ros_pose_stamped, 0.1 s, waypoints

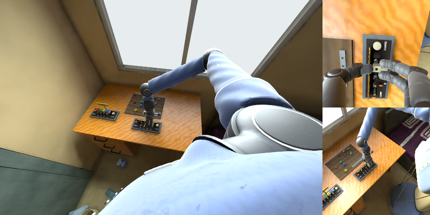R 568 -198 831, -2 1 -100, -76 65 2, 13, tips 0 -19 158, 15 17 160, -15 16 160. Base. Head -30 53. Camera 122 -44 1666, 52 -30 -80, -50 -87 0
pose: {position: {x: 0.5684, y: -0.1984, z: 0.8310}, orientation: {x: 0.419, y: -0.908, z: -0.010, w: 0.008}}
gripper: {position: 0.0128}
thumb: {thumb_x: 0.0000, thumb_y: -0.0187, thumb_z: 0.1582}
index: {index_x: 0.0152, index_y: 0.0167, index_z: 0.1598}
middle: {middle_x: -0.0152, middle_y: 0.0164, middle_z: 0.1600}
base: {forward: 0.0000, left: 0.0000, turn_left: 0.000}
head: {pan: -0.520, tilt: 0.920}

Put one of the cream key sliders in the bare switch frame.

pose: {position: {x: 0.5684, y: -0.1984, z: 0.8130}, orientation: {x: 0.420, y: -0.907, z: -0.014, w: 0.011}}
gripper: {position: 0.0000}
thumb: {thumb_x: 0.0000, thumb_y: -0.0167, thumb_z: 0.1569}
index: {index_x: 0.0152, index_y: 0.0146, index_z: 0.1588}
middle: {middle_x: -0.0152, middle_y: 0.0147, middle_z: 0.1592}
base: {forward: -0.0002, left: 0.0000, turn_left: 0.000}
head: {pan: -0.516, tilt: 0.913}
